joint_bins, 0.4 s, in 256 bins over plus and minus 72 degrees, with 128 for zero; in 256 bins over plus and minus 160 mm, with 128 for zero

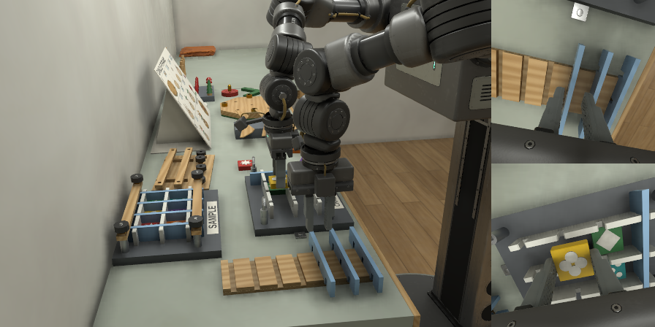R joints 100 -17 -115 71 -67 18 5, 503 91 839, 0 -1 -100, -10 -100 1, 43. L joints 109 43 -125 111 -65 6 -119, 485 331 851, 0 0 -100, -100 7 0, 24. Torso joints 664. Base. Camera 735 1076 1304, -14 -91 -39, -98 17 -4

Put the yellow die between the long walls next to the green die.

128 127 127 126 128 129 126 78 128 128 128 128 128 128 128 55 128 128 128 128
